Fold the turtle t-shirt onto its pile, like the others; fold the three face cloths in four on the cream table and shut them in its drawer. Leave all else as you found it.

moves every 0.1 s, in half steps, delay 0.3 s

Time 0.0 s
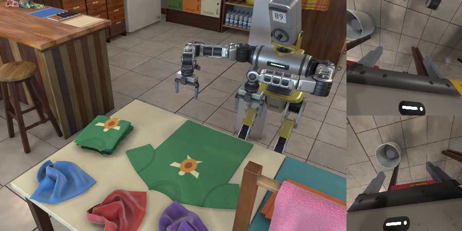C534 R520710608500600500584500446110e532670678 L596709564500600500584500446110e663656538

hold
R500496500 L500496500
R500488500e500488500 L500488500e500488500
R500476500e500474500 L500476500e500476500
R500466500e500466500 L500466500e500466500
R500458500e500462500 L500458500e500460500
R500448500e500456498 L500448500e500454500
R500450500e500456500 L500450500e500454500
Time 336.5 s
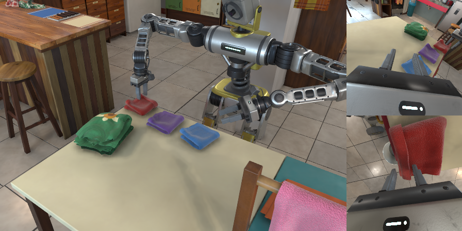C534 R462696582500600499443499418033e471622651 L546660483406535496496500600045e668624485

R502500504500500500492
R502500504
R502500502500500500491
R502500502
R502500502500500500495
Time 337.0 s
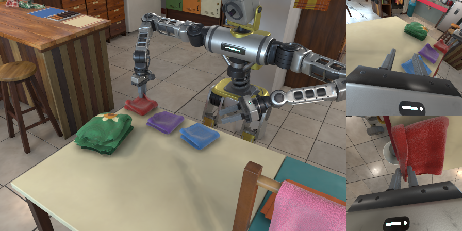C534 R463696583500600499443499418017e471622652 L546660483406535496496500600045e668624485

R502500502
hold
hold
hold
hold
R500466494
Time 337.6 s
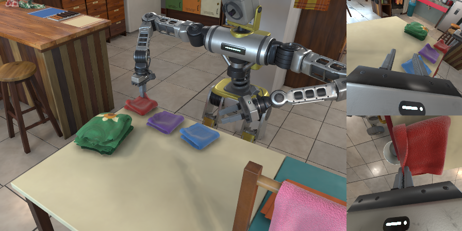C534 R463696583500600499443499418003e472621653 L546660483406535496496500600045e668624485

R499434490502500500500
R499422490
R501422488
R501424488
R499426488
R497430484
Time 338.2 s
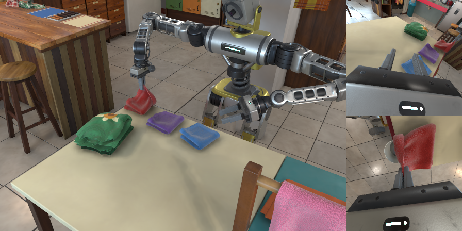C534 R463680581500600500443500418003e472621652 L546660483406535496496500600045e668624485

R495434480
R496438478
R496438478
R496438478e479502460
R495440480e481494459 Le500498498
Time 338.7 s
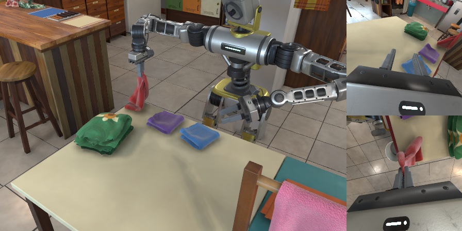C534 R462661576500600500443500418003e467622646 L546660483406535496496500600045e668624485

R495446482e483492463 Le500500498
R497454484
R497456484
R497454484e496462478
R497450484e503442490
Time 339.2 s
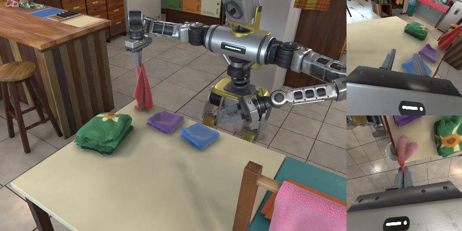C534 R461645571500600500443500418003e462622635 L546660483406535496496500600045e668624485

R495446482e505436486
R493434479e505434480
R500434470e504440470
R507442458e505442458
R510444449e505446450
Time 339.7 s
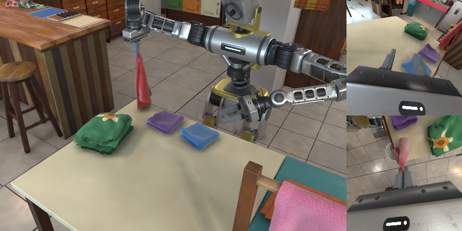C534 R460630566500600500443500418003e462607630 L546660483406535496496500600045e668624485

R512444447e510446447
R514446449e514446449
R512446449e520446449 L500500500
R518460445e523450452
R526484440500498500500e525454456
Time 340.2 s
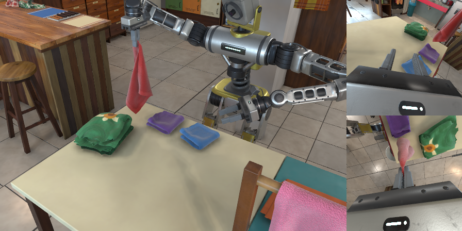C534 R462615553500600501443501418003e464592617 L546660483406535496496500600045e668624485

R531500436500496500500e525458456
R533504436498496500500e523470454
R533504436498496500500e520482449
R533504436500496500500
R532504438500496500500
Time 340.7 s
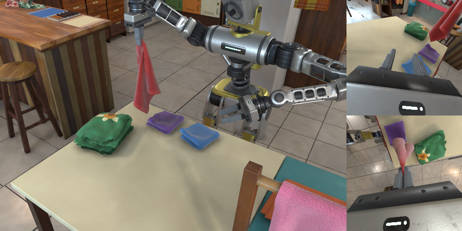C534 R469610536500600501445501416003e471580603 L546660483406535496496500600045e668624485

R533502436498496500500
R533502436498496500500
R533504436500496500500
R533504436500496500500
R532504438500496500500
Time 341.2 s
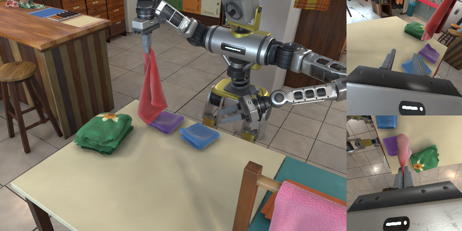C534 R478611518500600500448500415003e477578586 L546660483406535496496500600045e668624485

R532502438500496500500
R533502436498494500500
R533504436
R533504436500496502500
R523502454
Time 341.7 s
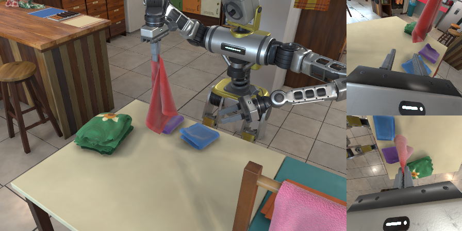C534 R487612500500600501451501413003e486579568 L546660483406535496496500600045e668624485

R511502481500498500500
hold
hold
hold
hold
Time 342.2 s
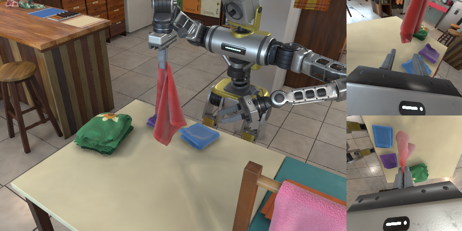C534 R492612490500600501453501412003e495582558 L546660483406535496496500600045e668624485

hold
hold
hold
hold
hold
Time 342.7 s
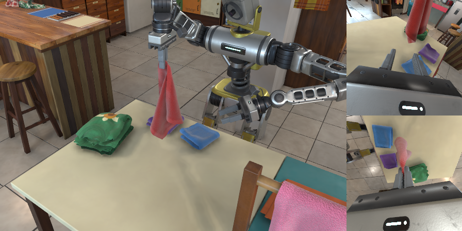C534 R492612491500600501453501412003e495582558 L546660483406535496496500600045e668624485

hold
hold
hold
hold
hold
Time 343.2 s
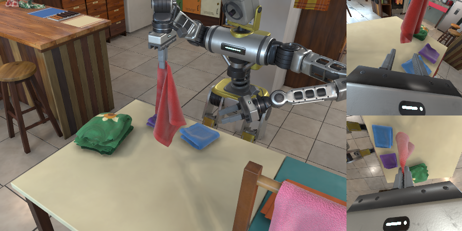C534 R492612491500600501453501412003e495582558 L546660483406535496496500600045e668624485

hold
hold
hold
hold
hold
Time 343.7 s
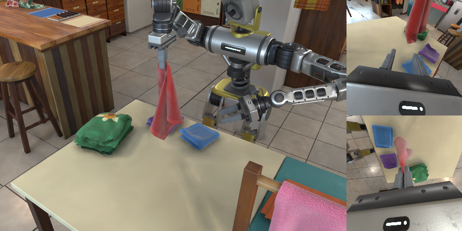C534 R492612491500600501453501412003e495582558 L546660483406535496496500600045e668624485

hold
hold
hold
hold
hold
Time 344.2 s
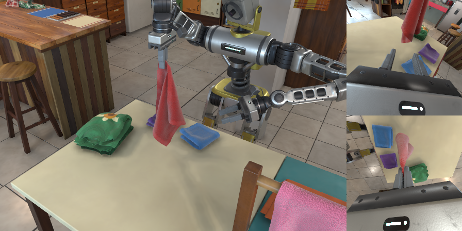C534 R492612491500600501453501412003e495582558 L546660483406535496496500600045e668624485

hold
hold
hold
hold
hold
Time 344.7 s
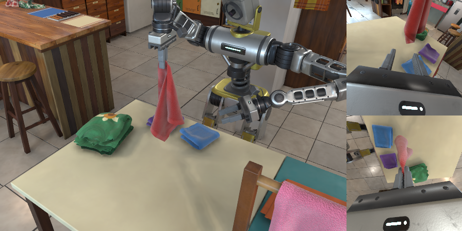C534 R492612491500600501453501412003e495582558 L546660483406535496496500600045e668624485

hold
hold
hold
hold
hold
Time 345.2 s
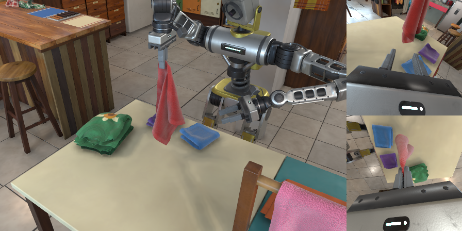C534 R492612491500600501453501412003e495582558 L546660483406535496496500600045e668624485

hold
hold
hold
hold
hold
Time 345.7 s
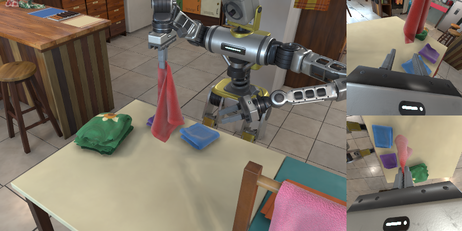C534 R492612491500600501453501412003e495582558 L546660483406535496496500600045e668624485

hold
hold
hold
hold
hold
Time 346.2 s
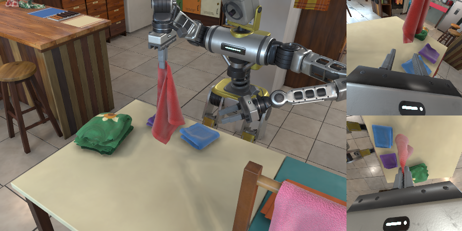C534 R492612491500600501453501412003e495582558 L546660483406535496496500600045e668624485

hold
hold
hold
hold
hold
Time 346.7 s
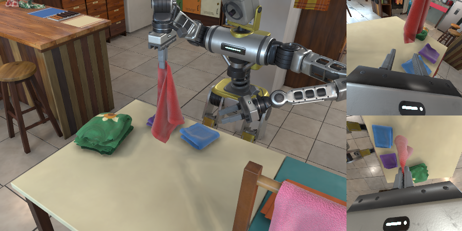C534 R492612491500600501453501412003e495582558 L546660483406535496496500600045e668624485

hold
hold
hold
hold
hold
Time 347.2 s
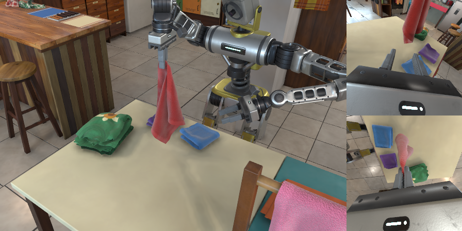C534 R492612491500600501453501412003e495582558 L546660483406535496496500600045e668624485

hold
R500500500497488508500
R502502500497476516500e501482514
R502502500497472520500
R502502500497472520500
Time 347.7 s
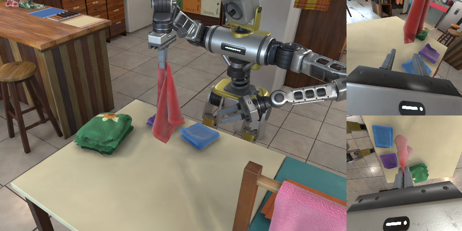C534 R492612490498600500456499410003e495581559 L546660483406535496496500600045e668624485

R502502500497472520500
R502502498499472520500
R502500498499472520500
R502502498497474518500
R502502498497474518500
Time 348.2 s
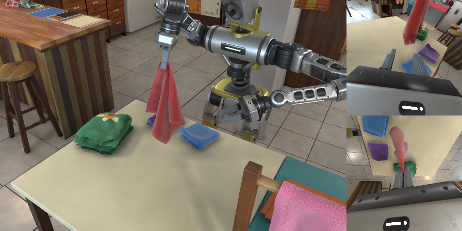C534 R493613490479598494483491402003e495577563 L546660483406535496496500600045e668624485

R502502498497472520500
R504500498497472520500
R504500498497472518500
R504500498497472518500
R502502496497472520500
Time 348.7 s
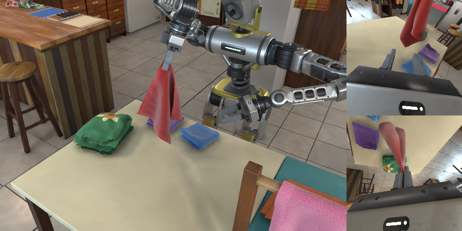C534 R493614490464592484511488401003e493574567 L546660483406535496496500600045e668624485

R504500496497474520500
R504500498499474520500
R504500498499472520500
R504502496497472518500
R504500496497472518500e497490518
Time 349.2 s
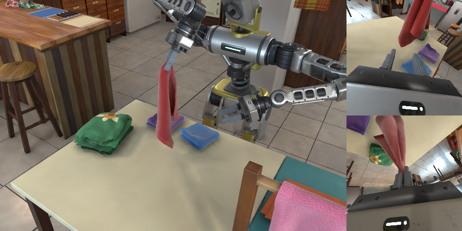C534 R494614489453584471538490408003e492572571 L546660483406535496496500600045e668624485

R506500496497472520500
R506500498497474520500
R506500498499476518500
R504500498499484510500
hold
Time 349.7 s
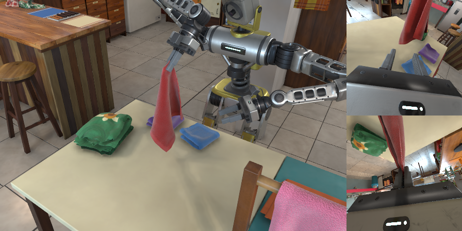C534 R496614488448573456562497422003e490570576 L546660483406535496496500600045e668624485

hold
hold
hold
hold
hold
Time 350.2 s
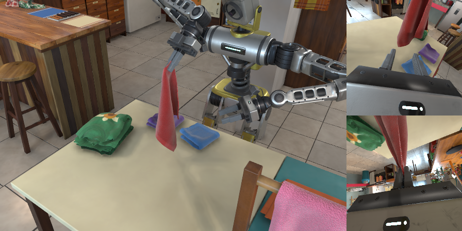C534 R496614488448571452568500426003e490570577 L546660483406535496496500600045e668624485

hold
hold
hold
hold
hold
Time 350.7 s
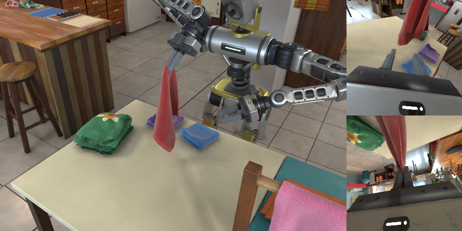C534 R496614488448571452567500426003e490570577 L546660483406535496496500600045e668624485

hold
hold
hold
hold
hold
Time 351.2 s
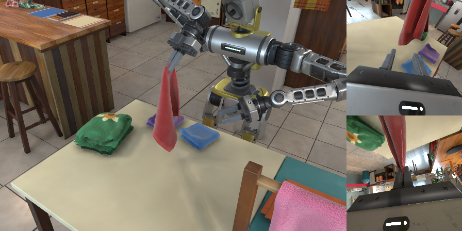C534 R496614488448571452567500426003e490570577 L546660483406535496496500600045e668624485

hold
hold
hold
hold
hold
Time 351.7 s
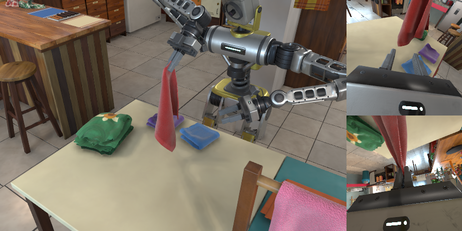C534 R496614488448571452567500426003e490570577 L546660483406535496496500600045e668624485

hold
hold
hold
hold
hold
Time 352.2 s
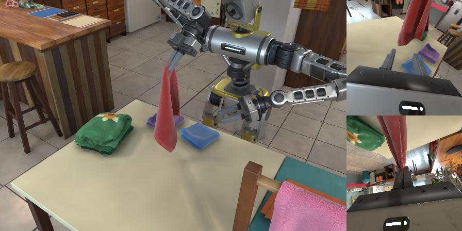C534 R496614488448571452567500426003e490570577 L546660483406535496496500600045e668624485

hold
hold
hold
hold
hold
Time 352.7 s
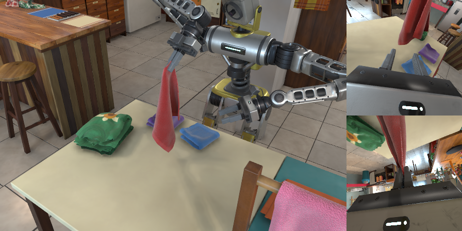C534 R496614488448571452567500426003e490570577 L546660483406535496496500600045e668624485

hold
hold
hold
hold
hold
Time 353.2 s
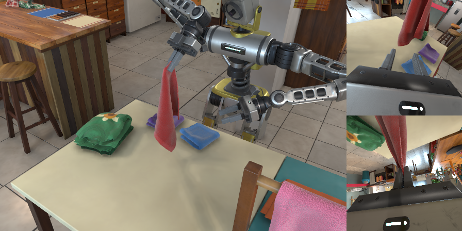C534 R496614488448571452567500426003e490570577 L546660483406535496496500600045e668624485

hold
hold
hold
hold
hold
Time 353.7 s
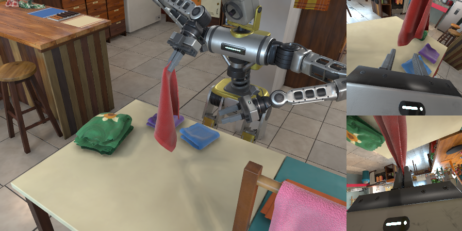C534 R496614488448571452567500426003e490570577 L546660483406535496496500600045e668624485

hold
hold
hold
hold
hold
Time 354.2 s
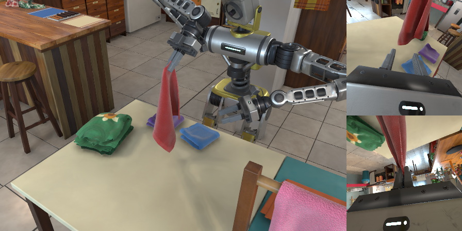C534 R496614488448571452567500426003e490570577 L546660483406535496496500600045e668624485

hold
L496500500500502500500
L480502503502510502500
L462502505502520504500
L454502505500524504500
L456500505500524504500
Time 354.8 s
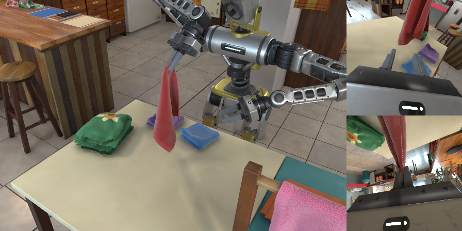C534 R496614488448571452567500426003e490570577 L545660483406534498497500600045e666624483

L458502505502524504500e428448471
L456502503502524504500e426460475
L456502505500524504500e425468479
L457502507500524504500e425474483
L458502505502524504500e427484487
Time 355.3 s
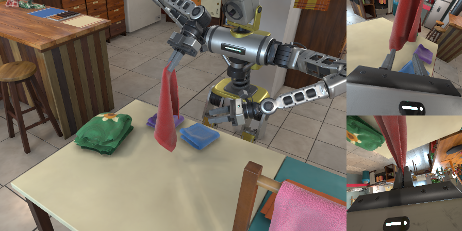C534 R496614488448571452567500426003e490570577 L533661485407530520520499598045e646610474

L458504505502524502500e424488491
L458504505500524502500e426496493
L460502505500524504500
L476500504
L492500501500504502500
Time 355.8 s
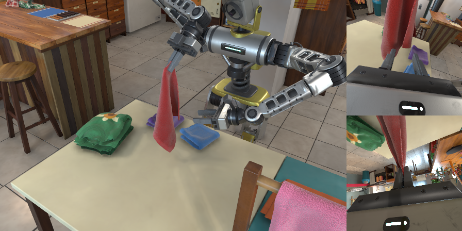C534 R496614488448571452567500426003e490570577 L521661486413527541543499590045e625605471

hold
L500500500500500500500
hold
hold
hold
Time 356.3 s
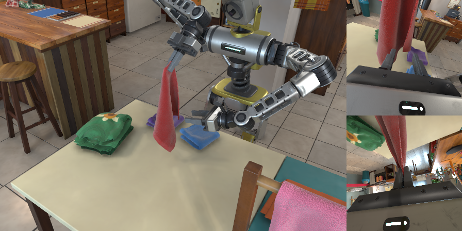C534 R496614488448571452567500426003e490570577 L516662487417526549551500586045e620606471

hold
hold
hold
L499500512
L496504524
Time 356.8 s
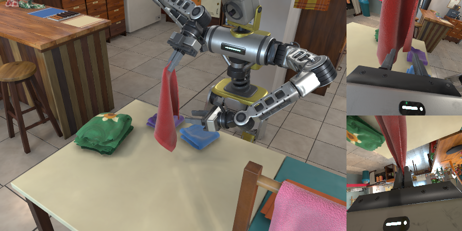C534 R496614488448571452567500426003e490570577 L516662487417526549551500586045e620606471

L486508525
L477508520
L471510518
L471510518
L471510518
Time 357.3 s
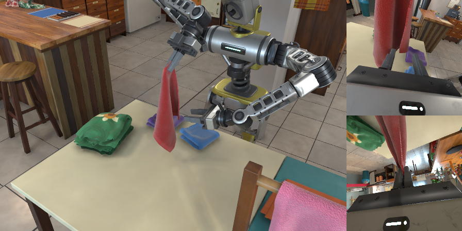C534 R496614488448571452567500426003e490570577 L514663491417526549551500586045e618607470

L471508518
L471508516
L473508516
L483506511
hold
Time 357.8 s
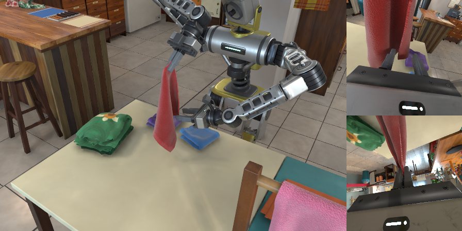C534 R496614488448571452567500426003e490570577 L506665496417526549551500586045e611611470

hold
hold
L498500500500500500490
L496500502500500500480
hold
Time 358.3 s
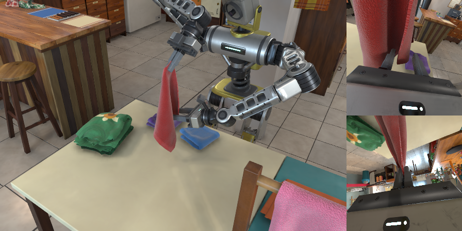C534 R496614488448571452567500426003e490570577 L503666498417526549551500586045e609612470

L498502502
L498502502500500500490
hold
L498500500
hold
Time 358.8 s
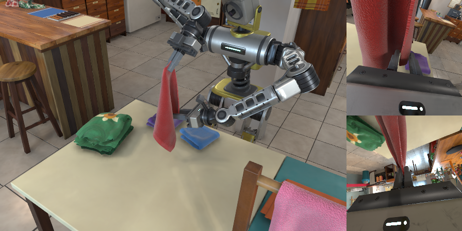C534 R496614488448571452567500426003e490570577 L502666499417526549551500586016e608612471

hold
L500500500500500500492
L500500500500500500492
L500500500500500500495
L500500502500500500495
hold
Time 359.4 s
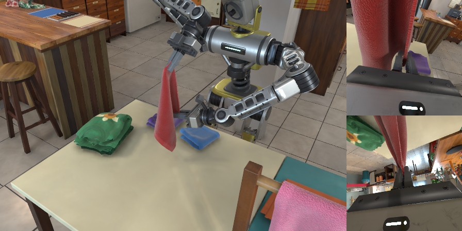C534 R496614488448571452567500426003e490570577 L502666499417526549551500586010e608612471

L500500500
hold
hold
hold
hold
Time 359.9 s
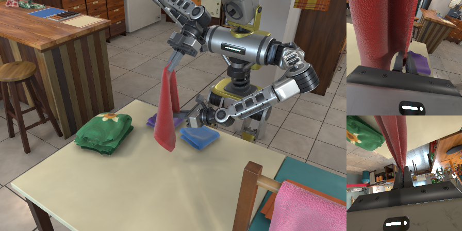C534 R496614488448571452567500426003e490570577 L502666499417526549551500586009e608612471

hold
hold
R502500500500500500500 L505498484494492500500
R502500500500502498500 L510496469488484499500
R504498502500504498500 L514494465488480497500
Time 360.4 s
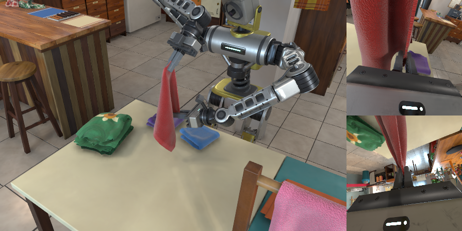C534 R496614488448571452567500426003e490570577 L502666499417526549551500586009e608612471

R504500502500504496500 L512494465486480497500
R504500500500504496500 L512494465486482499500
R504500500 L512494465486482499500
R504500502500504498500 L512494465488482499500
R504498502500504496500 L512494465488482497500
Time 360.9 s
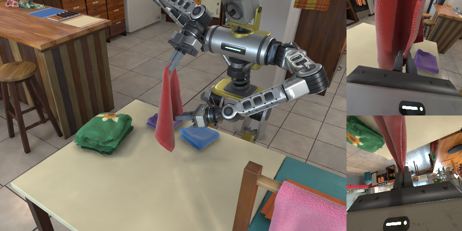C534 R497614488448572454565498424003e490570576 L505665489410532530535510593009e618613469

R506498502500506494500 L516488465488482495500
R510500505501510492500 L520486467489482491500
R514500505501512490500 L522484467489484491500
R512500503503512490500 L522482469489484491500
R510500503503512490500 L524482470489484489500
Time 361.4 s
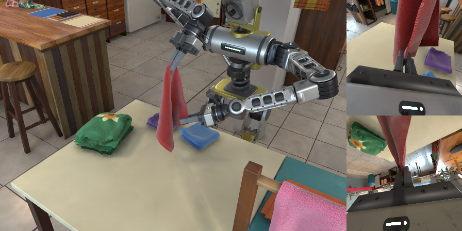C534 R499614489449575457560495420003e491569575 L509662480408538510519521596006e628617469

R510500505501512490500 L524484468491484489500e518478505
R512500505499512490500 L522484467491484491500e516478505
R512500505501514490500 L524484470489484489500
R514502505501516488500 L530482474491486487500
R518504505501518486500 L533480482495490486500
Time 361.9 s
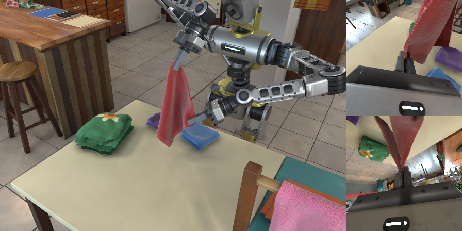C534 R502614490452580464550491414003e493569573 L516658471412546492507529595004e634612470

R518504507501520484500 L535478484495490484500
R518504507501520484500 L535478484495490484500
R520504507501520484500 L535478484495492484500e515458517
R520506507503520484500 L535478482495492484500
R520506505503518484500 L535478484495490484500
